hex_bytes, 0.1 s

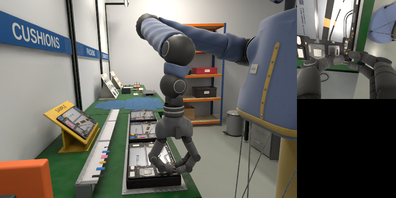R 70 324 528, 0 100 0, 99 0 12, 8, tips 0 -17 158, 15 15 159, -15 13 160. Base. Camera 1163, -1 18 98, 100 3 0

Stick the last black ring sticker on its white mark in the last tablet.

800800800800800800F5680080080080080080080080F7FA800800800
